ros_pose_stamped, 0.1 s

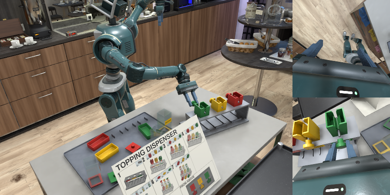R 559 -372 140, 41 -62 -67, -83 -55 1, 29. L 300 291 430, 0 0 -100, 0 -100 0, 110. Base. Camera 538 -1492 831, -18 85 -50, 98 18 -6
right_pose: {position: {x: 0.5591, y: -0.3721, z: 0.1397}, orientation: {x: 0.805, y: -0.431, z: 0.358, w: 0.195}}
right_gripper: {position: 0.0294}
left_pose: {position: {x: 0.3005, y: 0.2914, z: 0.4298}, orientation: {x: 1.000, y: 0.001, z: 0.000, w: 0.000}}
left_gripper: {position: 0.1100}
base: {forward: 0.0000, left: 0.0000, turn_left: 0.000}

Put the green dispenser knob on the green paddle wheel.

right_pose: {position: {x: 0.5613, y: -0.3760, z: 0.1397}, orientation: {x: 0.805, y: -0.430, z: 0.358, w: 0.195}}
right_gripper: {position: 0.0000}
left_pose: {position: {x: 0.3004, y: 0.2913, z: 0.4301}, orientation: {x: 1.000, y: 0.001, z: 0.000, w: 0.000}}
base: {forward: 0.0001, left: 0.0001, turn_left: 0.000}
